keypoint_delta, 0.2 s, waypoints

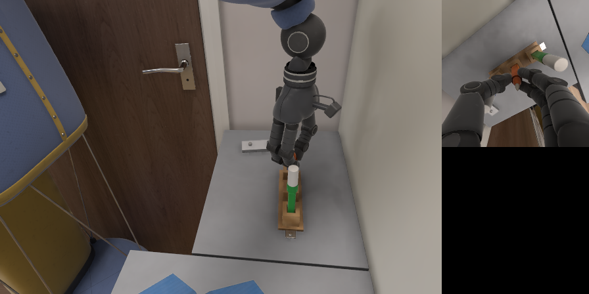R 119 458 551, -3 100 -3, -72 -4 -70, 9, tips 0 -17 176, 15 13 177, -15 15 178. Camera 590, -6 60 80, 100 9 0

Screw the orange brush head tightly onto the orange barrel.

R502505501491500492504501505t500512495i500492497m500488496
